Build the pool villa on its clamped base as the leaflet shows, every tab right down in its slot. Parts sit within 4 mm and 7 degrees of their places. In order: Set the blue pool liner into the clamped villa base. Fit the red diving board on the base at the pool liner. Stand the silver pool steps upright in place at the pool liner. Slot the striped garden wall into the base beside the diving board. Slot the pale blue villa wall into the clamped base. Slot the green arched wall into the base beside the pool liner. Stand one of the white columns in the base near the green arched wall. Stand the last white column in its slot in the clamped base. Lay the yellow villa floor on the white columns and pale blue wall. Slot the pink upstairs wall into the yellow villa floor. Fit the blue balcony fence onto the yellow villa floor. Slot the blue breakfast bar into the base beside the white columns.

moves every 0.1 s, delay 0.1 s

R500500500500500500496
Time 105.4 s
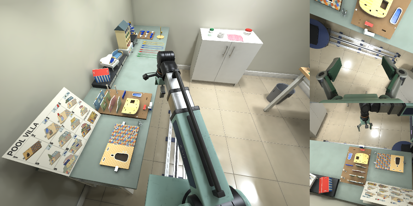C550 R507640392489599506475491597096e519591365

R497499499500501502500
R493497499499503506500
R488495497498506511500
R484493496497508516500
R480492495497510519500
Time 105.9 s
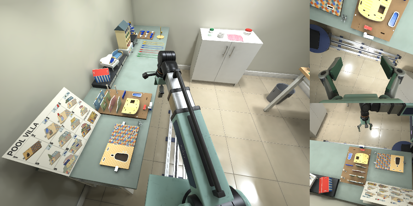C550 R505639392482598506480491598092e520590365

R478491495496510521500
R477491495496511522500
R477490495496511522500
R477490495496511522500
R476489495496511522500
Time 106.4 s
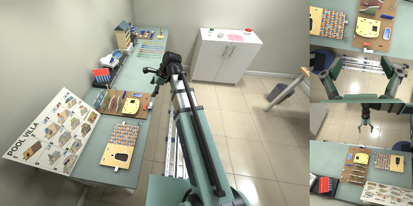C550 R495636390455589506497492600092e525592363

R478490495496511521500
R479490495497510520500
R482491496497508517500
R484493497498506513500
R488495498499504508500
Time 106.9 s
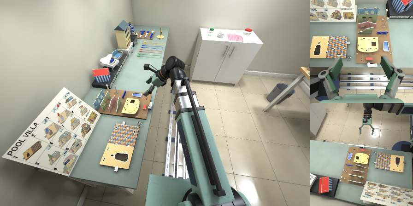C550 R487632388433574509512499599092e528596359

hold
hold
hold
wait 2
B503500504
B509500510
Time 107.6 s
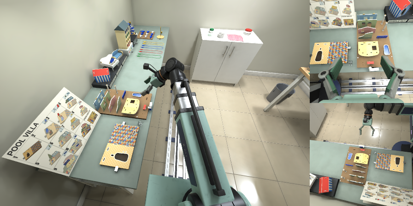C550 R484631387430571511515500599092e528597357

B515499518
B521499524
B527499531
B533498537
B538496543
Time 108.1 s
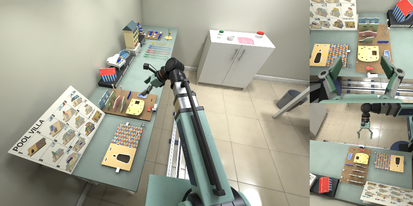C550 R482630391430571510514500599092e526596362

B544494548
B549492553
B553489557
B557486561
B560482564
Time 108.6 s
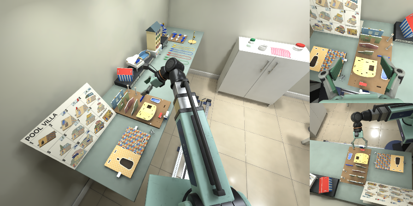C550 R484630388430571510513500599092e528596359

B562478567
B563474569
B563470571
B563466572
B561463572
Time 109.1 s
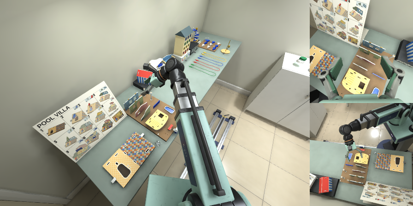C550 R480628389430571510514500599092e524594360

B558460571
B554457570
B550456568
B545457565
B540457562
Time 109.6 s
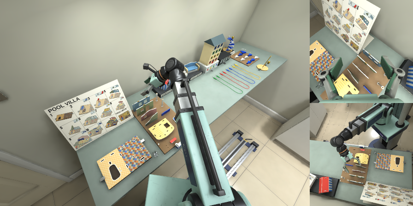C550 R484627389430571509513500599092e528593360

B535458558
B530460554
B525463549
B521467544
B517471538
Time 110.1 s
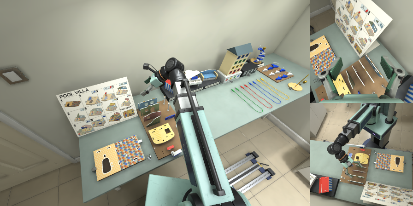C550 R478631383430571510514500599092e522597354

B513476532
B510481526
B507486519
B504490512
B502495506
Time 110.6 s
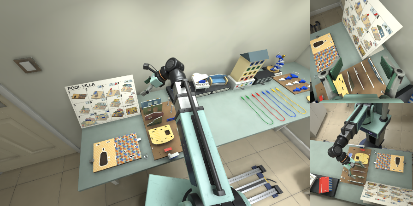C550 R484631388430571511516500599092e527597358

B502497504
B503494508
B505488515
B507482522
B509477528
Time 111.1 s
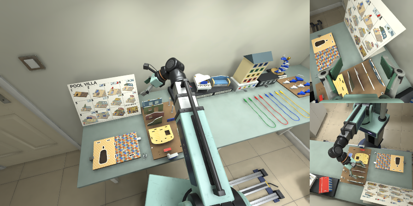C550 R484629388430571510514500599092e528595359

B511471535
B512465541
B513459546
B513454551
B513449556
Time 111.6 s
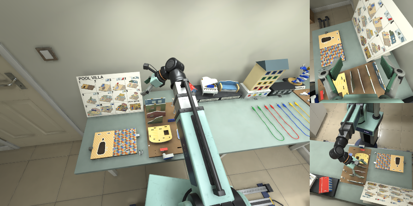C550 R482627386430571510514500599092e526593356

B512444560
B509439563
B506436566
B504433569
B501430571
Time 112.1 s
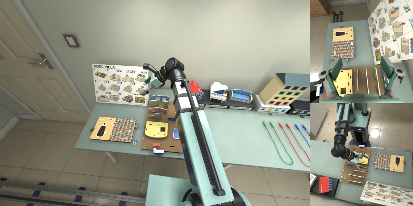C550 R480628384430571509512500599092e525594356

B496429571
B492429571
B489430571
B485432570
B482435569
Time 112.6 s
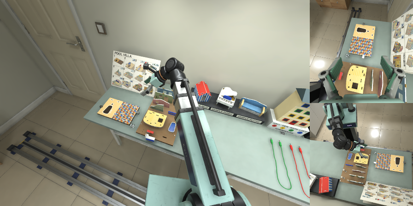C550 R484630384430571509513500599092e528596355

B480439566
B478444563
B476449560
B476454556
B477459551
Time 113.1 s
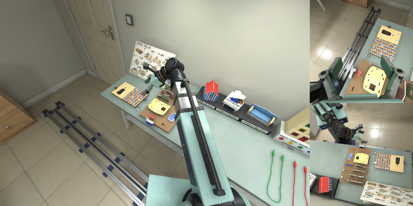C550 R482631384430571509513500599092e526597355

B478465545
B480471540
B482477535
B485481528
B489485521
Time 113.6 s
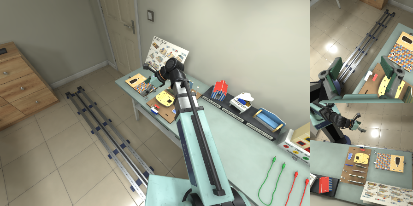C550 R488628382430571510514500599092e532594352

B492491515
B495496509
hold
hold
hold
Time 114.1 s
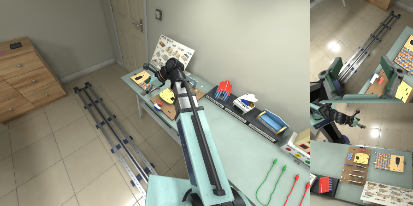C550 R480628390430571511515500599092e523594360

hold
hold
hold
R509508502500503500500
R519517504501506501500
R532528507501512502500
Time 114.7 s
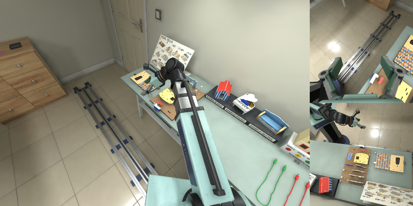C550 R480629390430571511516500599092e523595360

R541535509502516503500
R548541511502520503500
R552543512502522503500
R553544513502522503500
R553545514502522503500
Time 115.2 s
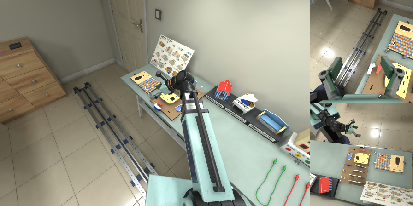C550 R496643394432567528537499593092e536608353

R554545515502522503500
R554545514502522503500
R555544513502522503500
R555544512502521502500
R555544510501517502500
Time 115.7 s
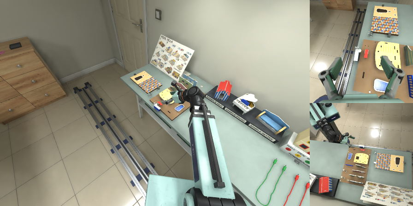C550 R518661399440563550563500577092e550625346

R554544509501513501500
R551543505
R546540502500505500500
R533534502
R521527503
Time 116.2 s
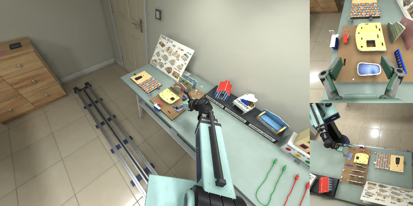C550 R539679403448560560576500565092e563640344

R510517503
R504509501
hold
hold
hold
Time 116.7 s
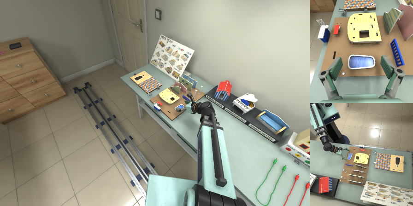C550 R545686403449561561576500564092e567646345

R498507503
R496513505500499500500
R495517506
R495516506
R496511504
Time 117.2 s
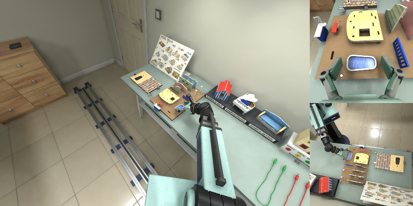C550 R543690405448561560576500565092e567648347

R498506502
hold
hold
hold
R500500500500500500483
hold
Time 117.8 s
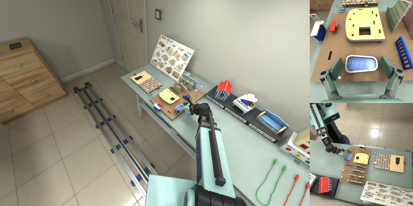C550 R543692405448561560576500565092e566651348

hold
hold
hold
hold
R500500500500500500495
hold
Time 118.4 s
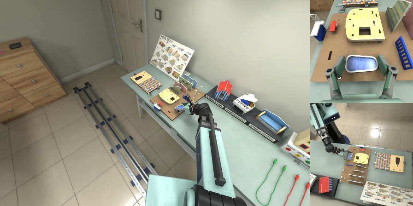C550 R543692405448561560576500565078e566651348

hold
R500493500
R499485501
R495476505
R489472511
R479473522
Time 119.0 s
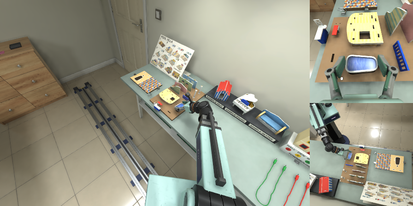C550 R542687406448561560576500565078e566647348

R469476533
R460480543
R455485548
R453489550
R452492550
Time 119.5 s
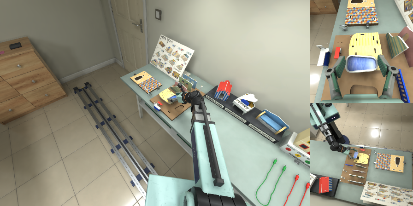C550 R528678421448561560576500565078e556640361

R452495550
R451496551
R451498551
R451499551
R452501550
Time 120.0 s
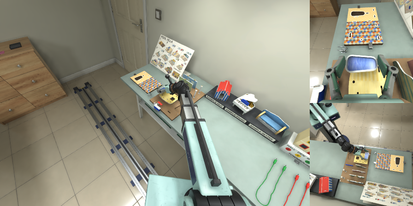C550 R508677442448561560576500565078e540639381

R452501550
R452502551
R451503551
R451505551
R452505551
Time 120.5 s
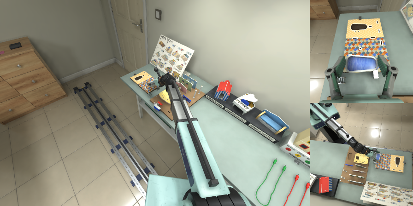C550 R491677461448561560576500565078e523640402

R452506550
R452507550
R452509550
R453511549
R456514546
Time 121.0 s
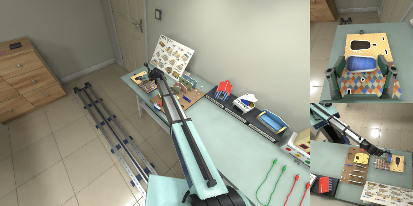C550 R469680484448561560576500565078e505642423

R461516541
R472518530
R482519518500501500500
R491514508
R496507503
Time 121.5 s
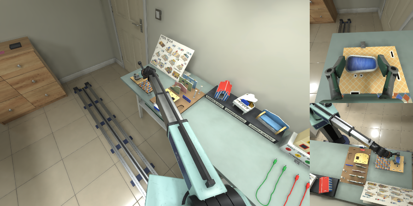C550 R456687497449561560576500565078e492649438

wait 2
R501500500
hold
R502502500
R501505500
R501507500
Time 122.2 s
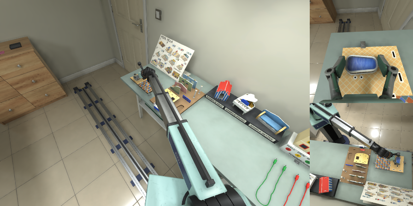C550 R456689498449561561577500564078e491650439

R500507500
R500507500
R500507500
R500505500
R500503500
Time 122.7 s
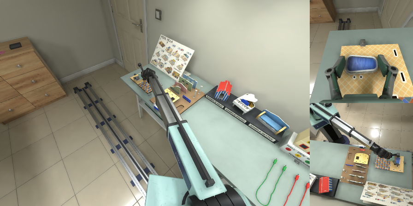C550 R456692498449561561576500564078e491653439

hold
hold
hold
hold
R500501500
hold
hold
R500501500500500500513
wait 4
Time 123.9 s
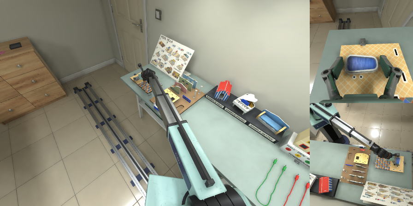C550 R456692497449561561576500564091e491654439

hold
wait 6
R504492496
R508485489
R516483477
R523486465500498500500
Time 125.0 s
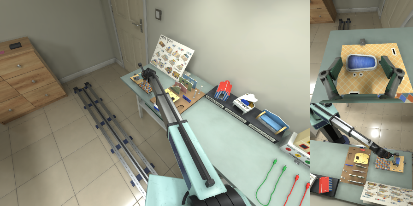C550 R458689496449561561577500564091e492652438

R529491455500492499500
R532494450500486498500
R530496452500481497500
R526497458500477496500
R521498465500475496500
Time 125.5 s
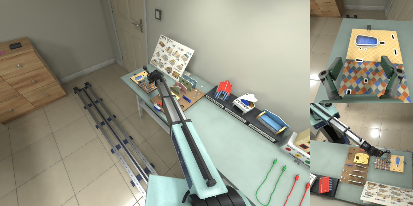C550 R469686478442562552566498575091e505648424

R519498470500474496500
R517498472499474496500
R517498472499474496500
R516498473499474496500
R517499473499474496500
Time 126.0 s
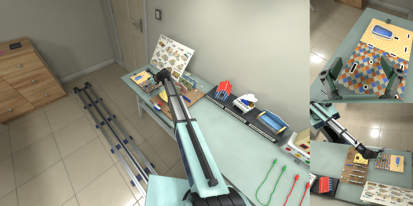C550 R477685465431566529535495594091e518645424

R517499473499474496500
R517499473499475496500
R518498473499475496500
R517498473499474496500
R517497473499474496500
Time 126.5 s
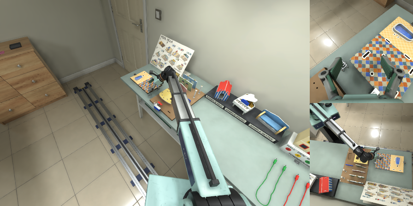C550 R484685454429570503499495600091e526642427

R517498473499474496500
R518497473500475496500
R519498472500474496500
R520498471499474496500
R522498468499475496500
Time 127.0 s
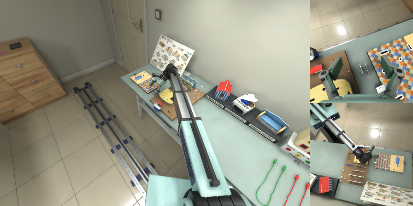C550 R491684443436574478463496593091e529639430

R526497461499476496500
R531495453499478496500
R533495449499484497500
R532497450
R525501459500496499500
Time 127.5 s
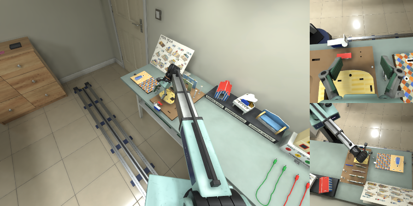C550 R502682425449577460438500578091e531637425

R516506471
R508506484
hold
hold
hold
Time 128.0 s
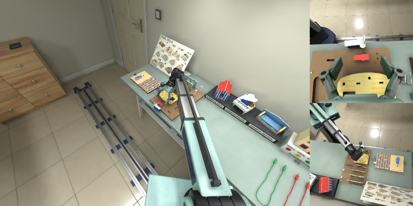C550 R508684416451577459436500577091e536637414

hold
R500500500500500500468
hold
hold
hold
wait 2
